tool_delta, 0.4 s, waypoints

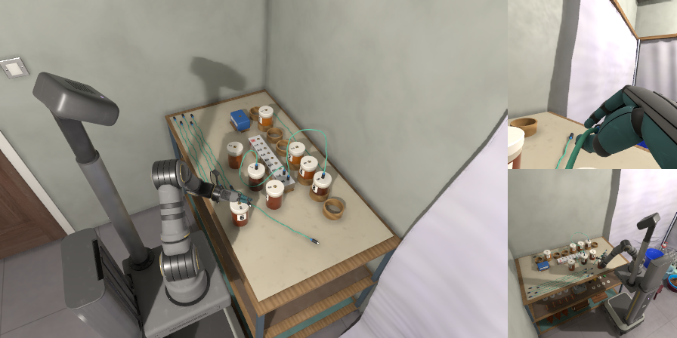R -16 1012 785, 78 58 23, 56 -48 -68, 5, tips 12 27 105, 13 52 105, 5 37 62. Base. Camera 1187, 0 73 68, 100 0 0

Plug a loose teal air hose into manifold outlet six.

R487560550511494514499t500500499i500500500m500500500 B500500500
